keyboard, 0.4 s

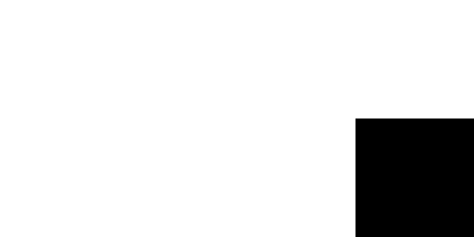R -87 443 1300, 21 97 -6, -82 14 -56, 8. Camera 1809, 1 35 94, 100 -4 0

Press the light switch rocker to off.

> a61 f17 w74 i9 j2 x8
